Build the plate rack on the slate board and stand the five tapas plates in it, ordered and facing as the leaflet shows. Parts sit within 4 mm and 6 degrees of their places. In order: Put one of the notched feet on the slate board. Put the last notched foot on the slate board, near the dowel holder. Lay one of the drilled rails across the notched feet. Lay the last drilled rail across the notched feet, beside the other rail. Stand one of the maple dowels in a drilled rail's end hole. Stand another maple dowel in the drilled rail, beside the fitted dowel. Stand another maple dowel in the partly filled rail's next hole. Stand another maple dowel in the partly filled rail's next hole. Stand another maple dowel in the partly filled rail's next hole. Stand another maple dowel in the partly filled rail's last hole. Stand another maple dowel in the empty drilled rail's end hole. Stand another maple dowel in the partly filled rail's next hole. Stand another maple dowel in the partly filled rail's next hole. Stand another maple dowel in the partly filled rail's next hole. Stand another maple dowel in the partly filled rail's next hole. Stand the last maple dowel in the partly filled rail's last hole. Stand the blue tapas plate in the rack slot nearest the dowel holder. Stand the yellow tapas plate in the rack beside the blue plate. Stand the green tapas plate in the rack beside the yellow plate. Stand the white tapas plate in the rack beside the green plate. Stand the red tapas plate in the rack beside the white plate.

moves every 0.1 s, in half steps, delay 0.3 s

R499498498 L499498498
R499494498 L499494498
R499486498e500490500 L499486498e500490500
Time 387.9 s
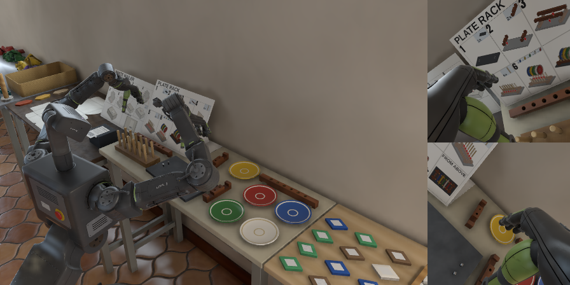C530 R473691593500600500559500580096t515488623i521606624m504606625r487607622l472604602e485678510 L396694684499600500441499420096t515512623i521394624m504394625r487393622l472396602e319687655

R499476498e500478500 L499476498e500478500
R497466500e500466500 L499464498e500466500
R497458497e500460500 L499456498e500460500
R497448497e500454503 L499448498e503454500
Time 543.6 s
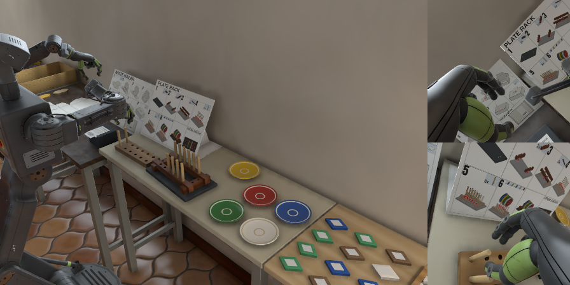C530 R382715685500600500596500527036t515521624i524573626m506572625r490541566l479539560e395662610 L346664709515598508414517452044t515483624i524424626m506424625r490460566l478461559e248650693

R501514494t500505500i500494500m500495500
R499530496498500501500
R499534496t500505500i500494500m500495500
R499528498t500504500i500494500m500495500
R500526497t500504500i500494500m500495500
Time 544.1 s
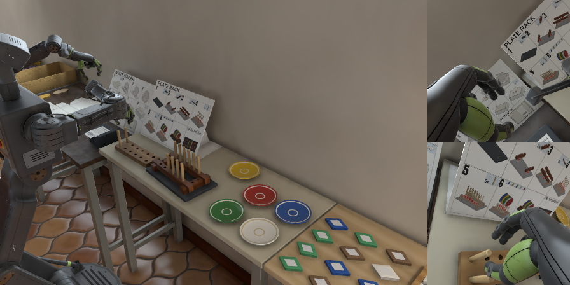C530 R383717685500600500596500527034t515522624i524571626m506571625r490541566l479539560e395662610 L346664709515598508414517452044t515483624i524424626m506424625r490460566l478461559e248650693

R500520497t500504500i500493500m500495500
R500510497t500504500i500493500m500495500
R499502496t500504500i500493499m500495500
Rt500505500i499493499m500495500
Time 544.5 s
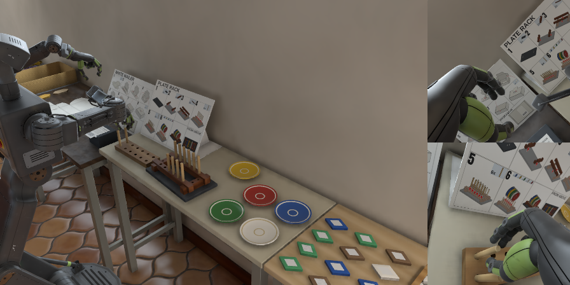C530 R382724685499600499596501527020t515528624i524563626m506564625r490541566l479539560e394666610 L346664709515598508414517452044t515483624i524424626m506424625r490460566l478461559e248650693

Rt499505500i499494500m500495500
Rt499505500i500496500m500495500
Rt500502499i500499499m500499499
Rt501507497i499498498m500497498r500500499l500500499
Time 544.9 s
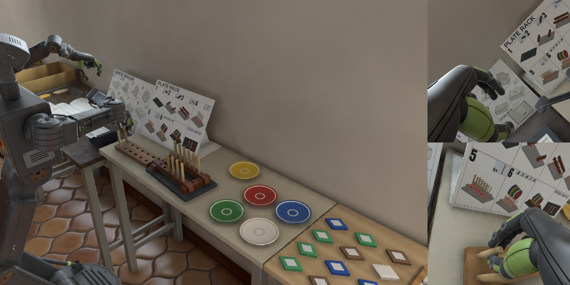C530 R382726685499600500596501527008t516533624i524554625m506558625r490541566l479539560e394667610 L346664709515598508414517452044t515483624i524424626m506424625r490460566l478461559e248650693

Rt501512496i499497498m500495497r500500497l501500497
hold
Rt500509498m499495498r500500497
R500492497t500506498i499497499m499496498r500500497l500500498
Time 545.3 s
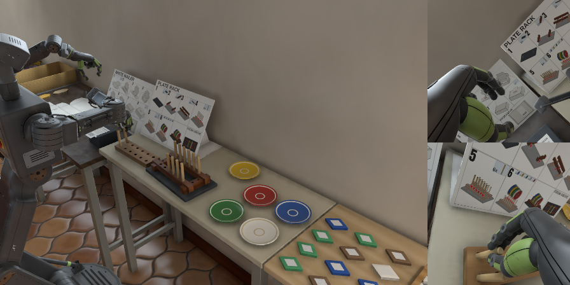C530 R382726685499600499596501527004t515535624i524552625m506557625r490541566l479539559e394667610 L346664709515598508414517452044t515483624i524424626m506424625r490460566l478461559e248650693

R500474497t500505498i499498499l500500498
R502454493i499499500r500500497l500500498e507486496
R515446474502496499500t500504499m500497499r500500497l500501498
R531448453502492499500i500499500r500501498
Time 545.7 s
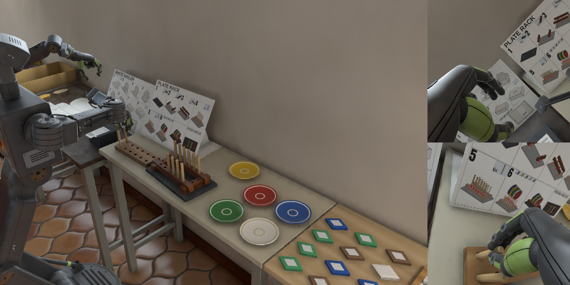C530 R382725685499600499596501527002t516537624i524551625m506557625r490540562l479539556e394667610 L346664709515598508414517452044t515483624i524424626m506424625r490460566l478461559e248650693

R549460434502490499500
R559470420500488500500m500496498r499501500
R562478415500486500500t499503499
R563478417500486500500
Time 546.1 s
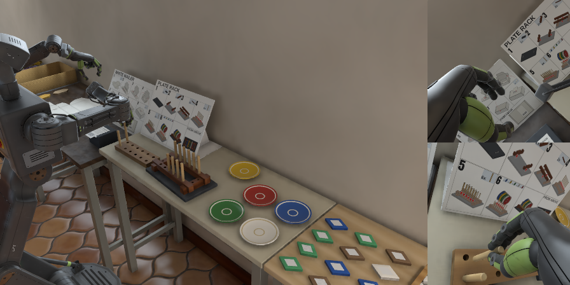C530 R386715680500600500595500530003t516536624i523552625m506557625r491541559l479540553e402662606 L346664709515598508414518452044t515483624i524424626m506424625r490460566l478461559e248650693

R563480417498486501500e568492410
R563480419498486501500e560496406
R565482418499486498500
R565484418499488498500
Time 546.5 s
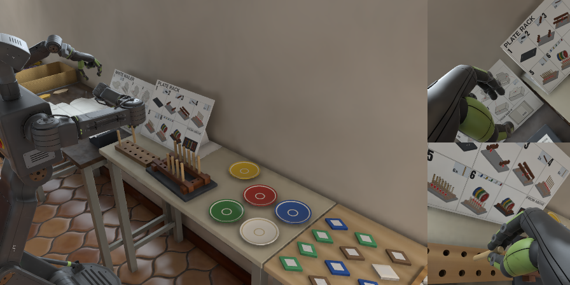C530 R399710663501600501592499539003t516536624i524551625m506557625r490541559l479540553e420659589 L346664709515598508414517452044t515483624i524424626m506424625r490460566l478461559e248650693

R566486417498488501500
R566490417498486501500
R565492418500486500500
R565494418500486500500r500500501l500500501
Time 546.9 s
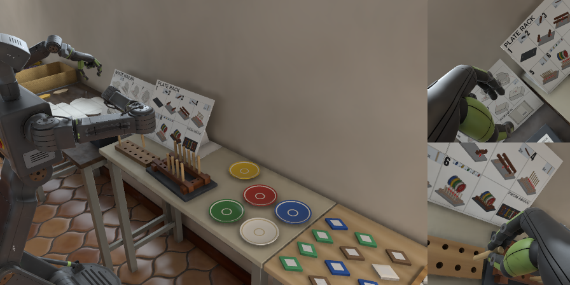C530 R413706646501600501588499548003t516536624i524551625m506557625r490541559l478540553e431657567 L346664709515598508414517452044t515483624i524424626m506424625r490460566l478461559e248651693

R565498418498486501500
R563504422498488501500
R550516438500490500500
R532524458500492500500
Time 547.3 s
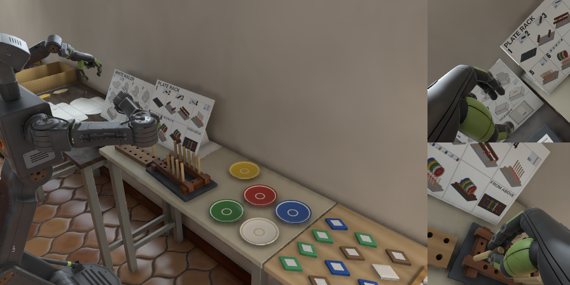C530 R425705630501600501583499556003t516536624i524551625m506557625r490541559l478540553e436656541 L346664709515598508414517452044t515483624i524424626m506424625r490460566l478461559e248651693

R515516477
R505504493
hold
hold
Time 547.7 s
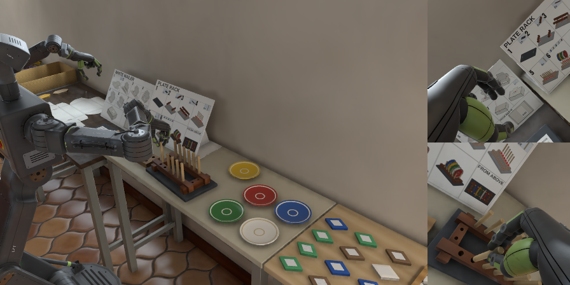C530 R438708614500600500577500564003t515536624i524551625m506557625r490541560l478540554e433657523 L346664709515598508414517452044t515483624i524424626m506424625r490460566l478461559e248651693

R497498497
hold
R502502499
R504508505
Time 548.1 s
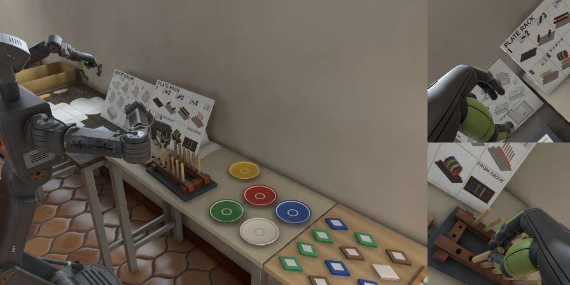C530 R439709614500600500577500564003t515536624i524551625m506556625r490541560l478540554e433657521 L346664709515598508414517452044t515483624i524424626m506424625r490460566l478461559e248651693

R504514505
R503514503
R500514500
R499514498
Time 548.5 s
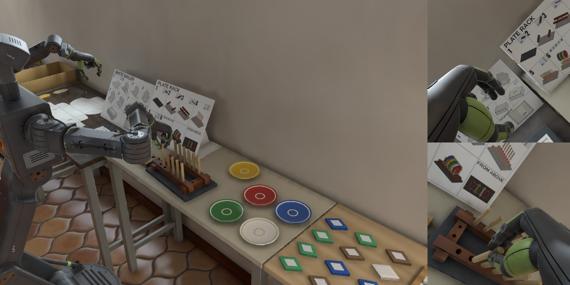C530 R439710614500600500577500564003t515536624i524551625m506556625r490541560l478540554e433658522 L346664709515598508414517452044t515483624i524424626m506424625r490460566l478461559e248651693

R497516497
R497518497
R499518498
R499518498
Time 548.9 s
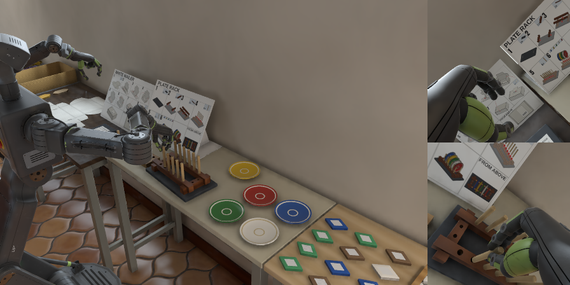C530 R440714615500600500577500564003t515536624i524551625m506556625r490541560l478540554e433659522 L346664709515598508414517452044t515483624i524424626m506424625r490460566l478461559e248651693

R499512498
R499504498
hold
hold
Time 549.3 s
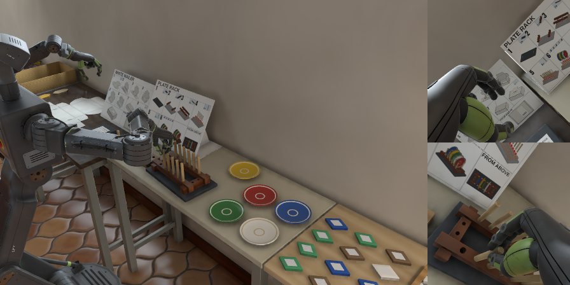C530 R439718615500600500577500564003t515536624i524551625m506556625r490541560l478540554e433661523 L346664709515598508414517452044t515483624i524424626m506424625r490460566l478461559e248651693

Rt499502499i499500500m500498499
R500498497t500501500i500501500m500500501
Rt500498500i500502500m500502500
Rt500496500i501504500m500504500
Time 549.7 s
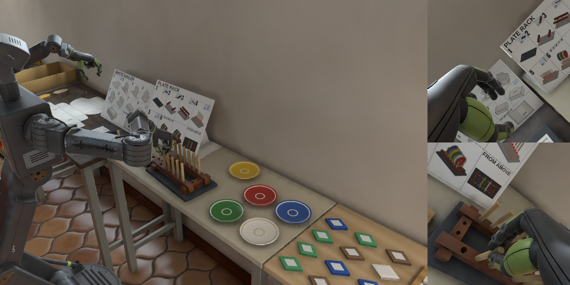C530 R439719615500600500577500564003t515536624i524551625m506556625r490541560l478540554e433661523 L346664709515598508414517452044t515483624i524424626m506424625r490460566l478461559e248651693

Rt500489500i501513500m500511499r500500502l500500501
R499494498t500486500i500520500m500515500r500499503l501499503
R499478498t500490500i500516500m500511500r500498503l501499504
R494460502t500496500r500499503l501499503
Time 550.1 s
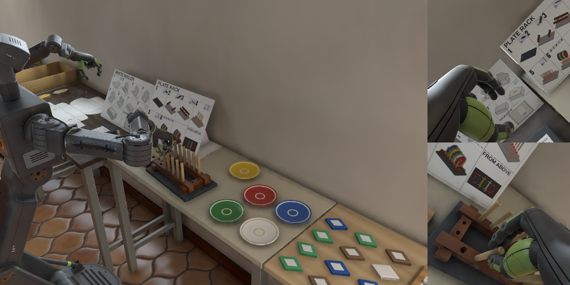C530 R440719614500600499577500564009t515533624i524554625m506559625r490541560l478540554e433661523 L346664709515598508414517452044t515483624i524424626m506424625r490460566l478461559e248651693

R477452519
R457454538r500500502l500500501
R439464555r500500502l500500501
R430476566e510484593
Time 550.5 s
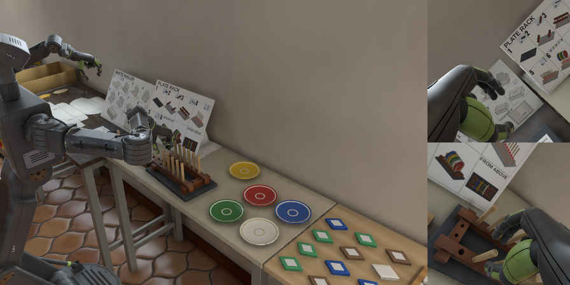C530 R439713615500600500577500564036t515521624i524572625m506572625r490540564l479539558e433660523 L346664709515598508414517452044t515483624i524424626m506424625r490460566l478461559e248651693

R425484570e503486604
R424486568e494498606
R423490566e487500607
R424496568
